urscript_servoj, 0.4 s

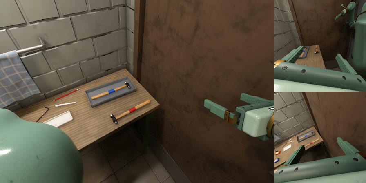R joints 25 68 55 140 -125 123 -13, 360 -367 398, 84 23 -50, 24 -97 -4, 110. L joints -6 26 58 133 -87 111 -98, 304 315 257, 44 -90 -7, -86 -39 -33, 110. Torso joints 257. Base. Camera 112 -110 705, 67 -3 -74, -1 -100 3
servoj([0.4397, 1.1834, 0.9658, 2.4508, -2.1868, 2.1509, -0.2195]) # right
rq_move(0) # right
servoj([-0.0980, 0.4563, 1.0179, 2.3171, -1.5216, 1.9300, -1.7038]) # left
rq_move(0) # left
set_torso([0.257])
set_base([0.000, 0.000, 0.0000])

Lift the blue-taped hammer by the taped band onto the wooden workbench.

servoj([0.4437, 1.1879, 0.9608, 2.4534, -2.1846, 2.1481, -0.2123]) # right
servoj([-0.0991, 0.4571, 1.0173, 2.3118, -1.5220, 1.9311, -1.7085]) # left
set_base([0.004, 0.028, 0.0870])
